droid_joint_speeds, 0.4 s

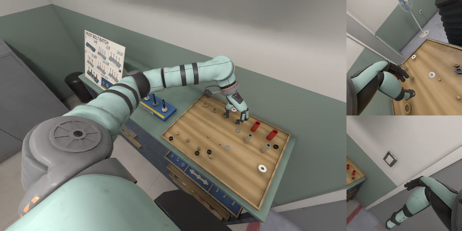R joints 104 99 -51 105 140 -117 75, 406 -352 507, 0 0 -100, 100 0 0, 81, tips 13 -10 103, 18 89 104, 3 90 105. L joints 61 47 -50 89 120 -82 -23, 496 111 129, -1 0 -100, -1 100 0, 30, tips 12 -18 105, 20 -60 106, 5 -61 105. Torso joints 279. Base. Head 40 47. Camera 99 51 581, 45 44 -77, 64 -76 -6

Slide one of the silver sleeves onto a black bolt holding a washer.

[0.00, 0.00, 0.00, 0.00, 0.00, 0.00, 0.01, 0.00, 0.000, 0.000, 0.000, 0.000, 0.000, 0.000, 0.000, 0.000, 0.000, 0.17, -0.54, -0.14, -0.45, -0.23, 0.08, -0.05, 0.63, 0.000, 0.000, 0.000, 0.000, 0.000, 0.000, 0.000, 0.000, 0.000, 0.000, 0.000, 0.000, 0.000, 0.00, 0.00]
